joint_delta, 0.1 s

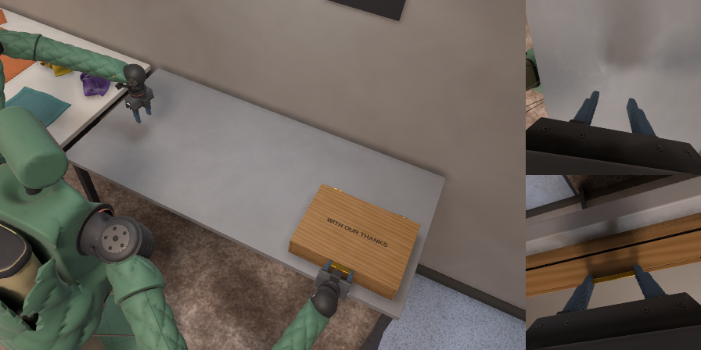R joints 112 133 -119 117 -88 23 -23, 423 -809 879, 89 -5 -44, 6 100 0, 70. L joints 113 42 -118 115 -80 72 -33, 690 155 962, 0 0 -100, 98 -18 0, 50. Torso joints 622. Base. Camera -353 -814 2258, 58 23 -78, 42 -91 4

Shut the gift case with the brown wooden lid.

R508505496501488502509485 L500500500500499499500500 T501
